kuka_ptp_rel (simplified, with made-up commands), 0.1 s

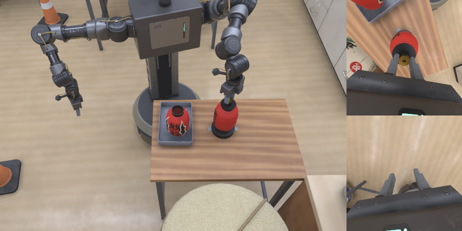R joints 79 105 -128 117 -42 -25 -11, 161 -607 610, 3 -14 -99, -97 -25 0, 50. L joints 133 2 -142 74 -53 54 -169, 610 145 991, 0 0 -100, -51 86 0, 29. Torso joints 578. Base. Camera 1347 -316 2032, -56 15 -81, 28 96 -1

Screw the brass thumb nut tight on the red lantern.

L: PTP_REL {A1 0.03, A2 -0.06, A3 0.01, A4 0.02, A5 0.01, A6 0.02, A7 -0.08}
L: GRIP(0.0)
